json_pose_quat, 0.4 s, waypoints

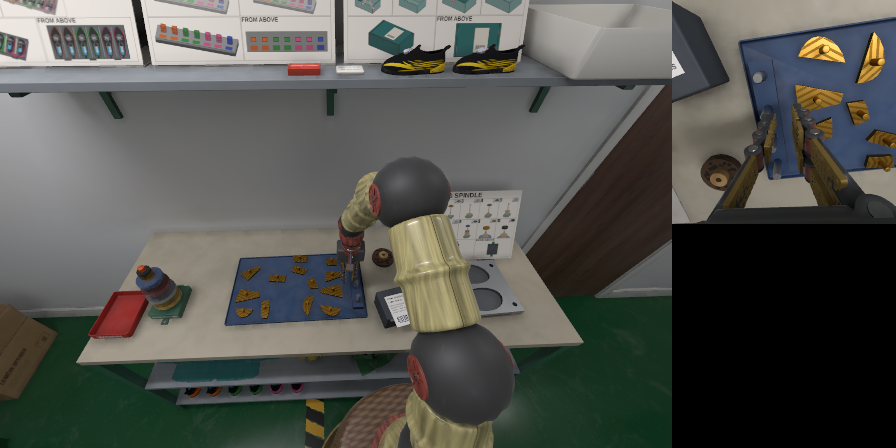R 572 -47 104, 0 0 -100, 32 95 0, 21. Base. Camera 55 167 950, 67 -21 -71, -30 -95 0
{"arm": {"position": [0.572, -0.047, 0.104], "rotation": [0.001, -0.164, -0.986, 0.002], "gripper": 0.021}, "base": [0.000, 0.000, 0.000]}

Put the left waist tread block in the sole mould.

{"arm": {"position": [0.584, 0.014, 0.069], "rotation": [0.001, -0.156, -0.988, -0.002]}}
